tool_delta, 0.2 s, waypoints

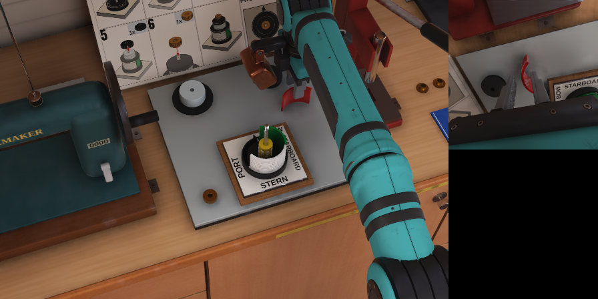R 132 1148 899, 0 100 0, 32 0 -95, 27. Camera 1222, -1 84 55, 100 1 0

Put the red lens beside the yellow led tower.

R500500507500500500473
